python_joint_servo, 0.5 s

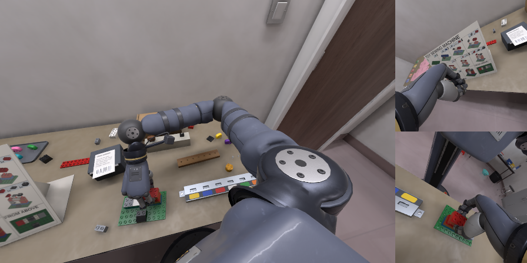R joints 73 33 -81 113 111 -80 -68, 334 -43 86, 0 0 -100, -82 58 0, 26, tips 15 24 124, 24 66 125, 7 66 125, -10 43 56, -22 42 51. L joints 136 93 -106 133 85 -85 40, 397 359 266, 0 0 -100, -100 0 0, 0, tips 15 -41 124, 23 -50 125, 6 -49 125, -10 -41 60, -22 -40 55. Torso joints 577. Base. Head -42 46. Camera 110 -54 550, 52 -47 -72, -67 -74 0
right.servo_j([1.279, 0.580, -1.414, 1.976, 1.935, -1.401, -1.187])
right.gripper.move(0.026)
right.move_thumb(0.015, 0.024, 0.124)
right.move_index(0.024, 0.066, 0.125)
right.move_middle(0.007, 0.066, 0.125)
right.move_ring(-0.010, 0.043, 0.056)
right.move_little(-0.022, 0.042, 0.051)
left.servo_j([2.370, 1.629, -1.854, 2.313, 1.475, -1.480, 0.691])
left.gripper.move(0.000)
left.move_thumb(0.015, -0.041, 0.124)
left.move_index(0.023, -0.050, 0.125)
left.move_middle(0.006, -0.049, 0.125)
left.move_ring(-0.010, -0.041, 0.060)
left.move_little(-0.022, -0.040, 0.055)
torso.move(0.577)
base.move(0.000, 0.000, 0.000)
head.move(-0.734, 0.800)

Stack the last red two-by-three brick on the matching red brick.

right.servo_j([1.268, 0.570, -1.428, 1.961, 1.924, -1.401, -1.207])
right.gripper.move(0.012)
right.move_thumb(0.017, 0.044, 0.119)
right.move_index(0.023, 0.056, 0.122)
right.move_middle(0.006, 0.055, 0.121)
right.move_little(-0.022, 0.042, 0.050)
left.move_thumb(0.015, -0.043, 0.123)
left.move_index(0.023, -0.049, 0.125)
left.move_middle(0.006, -0.048, 0.124)
left.move_ring(-0.010, -0.041, 0.059)
left.move_little(-0.021, -0.040, 0.054)
